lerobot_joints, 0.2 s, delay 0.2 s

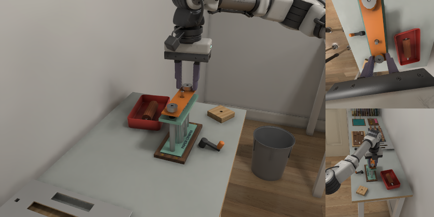R joints 36 103 -79 95 -76 100 -42, 743 120 144, 0 0 -100, 97 24 0, 33. Torso joints 531. Base. Camera 449 726 451, 46 -74 -49, -86 -51 -2
{"j1.pos": 35.6, "j2.pos": 102.7, "j3.pos": -78.6, "j4.pos": 94.7, "j5.pos": -76.1, "j6.pos": 99.8, "j7.pos": -42.4, "grip.pos": 30, "t1.pos": 531.3, "forward.pos": 0.0, "left.pos": 0.0, "turn_left.pos": 0.0}

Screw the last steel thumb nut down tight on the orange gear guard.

{"j1.pos": 35.7, "j2.pos": 103.4, "j3.pos": -79.2, "j4.pos": 94.9, "j5.pos": -75.4, "j6.pos": 99.3, "j7.pos": -96.1, "grip.pos": 30, "t1.pos": 531.6, "forward.pos": 0.0, "left.pos": -0.1, "turn_left.pos": 0.0}
